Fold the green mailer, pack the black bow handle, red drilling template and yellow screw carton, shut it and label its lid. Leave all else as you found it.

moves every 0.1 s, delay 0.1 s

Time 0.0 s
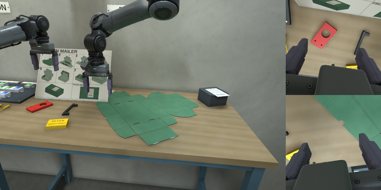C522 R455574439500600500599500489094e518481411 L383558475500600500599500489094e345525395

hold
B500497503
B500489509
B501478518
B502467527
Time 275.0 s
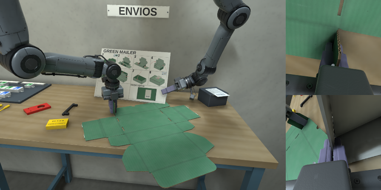C522 R532590485408539497517546587007e592488446 L468603450499600507408501462006e415525380

hold
hold
hold
hold
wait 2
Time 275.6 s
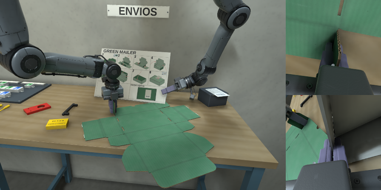C522 R532590485408539497517546587007e592488446 L468603450498600507407501462006e415525380

hold
hold
hold
hold
hold
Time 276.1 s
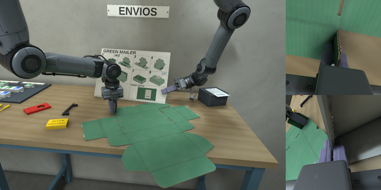C522 R532590485408539497517546587007e592488446 L468603450499600506407501462006e415525380

hold
hold
hold
hold
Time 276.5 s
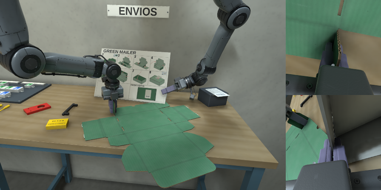C522 R532590485408539497517546587007e592488446 L468603450499600507407501462006e415525380

hold
hold
hold
hold
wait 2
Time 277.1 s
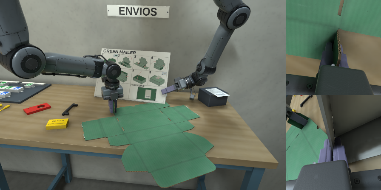C522 R532590485408539497517546587007e592488446 L468603450499600507407501462006e415525380

hold
R505502498 L497506496
R508502497 L500506495
R513502496 L505506494
R519503495 L511506493
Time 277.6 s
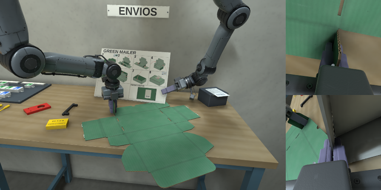C522 R532589485408539496516546587007e592488446 L468603450498600507408501462006e415524380

R521503495 L513506493
R519503496 L511506493
R516502496 L508506494
R513502496 L505506495
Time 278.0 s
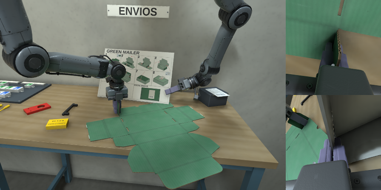C522 R538590484408539497516546587007e593487445 L474603449498600507408501462006e418524382

hold
L499506496
R506502499
hold
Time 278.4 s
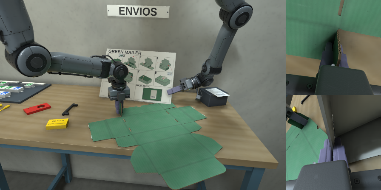C522 R540590483408539497516546587007e593487444 L476603449498600507407501462006e419524382

hold
L497506497498499501500
L497506498498500501500
L496506499
